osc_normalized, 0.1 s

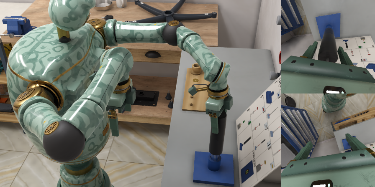R 282 -162 360, 0 0 -100, 0 100 0, 110. L 566 33 237, 12 -3 -99, 24 97 0, 68. Base. Camera 610 -969 1099, -25 76 -60, 96 28 -4

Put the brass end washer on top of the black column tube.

[0.000, 0.000, 0.000, 0.000, 0.000, 0.000, -1.00, -0.001, 0.000, 0.018, 0.000, 0.000, 0.000, -0.23, 0.000, 0.000, 0.000]
